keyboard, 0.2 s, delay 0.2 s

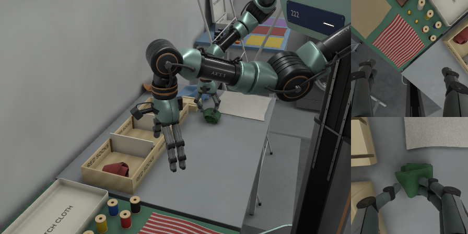R 139 749 1374, 6 100 -3, 93 -7 -36, 34, tips 0 -26 145, 12 25 147, -12 25 147. L -28 488 700, 0 100 0, -38 0 93, 126, tips 0 75 145, 12 -74 147, -12 -74 147. Base. Camera 800, -1 50 87, 100 1 0

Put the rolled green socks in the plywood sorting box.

R> d1 r3 s1 i2 j5 x1
